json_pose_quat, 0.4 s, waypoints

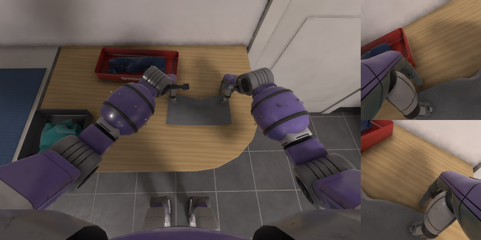R 474 -171 22, -12 17 -98, 99 0 -13, 24, tips 15 19 125, 15 75 125, 6 43 73, -10 41 65. L 473 22 22, -12 -17 -98, -99 0 13, 25, tips 15 -19 124, 15 -75 125, 6 -43 72, -10 -40 65. Base. Head 0 66. Camera 89 0 640, 41 0 -91, 0 -100 0
{"right": {"position": [0.474, -0.171, 0.022], "rotation": [0.106, -0.707, -0.699, -0.016], "gripper": 0.024, "thumb": [0.015, 0.019, 0.125], "index": [0.015, 0.075, 0.125], "middle": [0.006, 0.043, 0.073], "ring": [-0.010, 0.041, 0.065]}, "left": {"position": [0.473, 0.022, 0.022], "rotation": [0.104, 0.708, -0.698, 0.015], "gripper": 0.025, "thumb": [0.015, -0.019, 0.124], "index": [0.015, -0.075, 0.125], "middle": [0.006, -0.043, 0.072], "ring": [-0.010, -0.040, 0.065]}, "base": [0.000, 0.000, 0.000], "head": [-0.001, 1.153]}

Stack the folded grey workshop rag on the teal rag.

{"right": {"position": [0.480, -0.170, 0.034], "rotation": [0.106, -0.707, -0.699, -0.017], "gripper": 0.027, "thumb": [0.015, 0.018, 0.125], "index": [0.015, 0.076, 0.125], "middle": [0.006, 0.043, 0.074], "ring": [-0.010, 0.040, 0.066]}, "left": {"position": [0.480, 0.021, 0.033], "rotation": [0.104, 0.706, -0.700, 0.015], "gripper": 0.026, "thumb": [0.015, -0.018, 0.124], "middle": [0.006, -0.043, 0.075], "ring": [-0.010, -0.040, 0.066]}, "head": [-0.001, 1.150]}
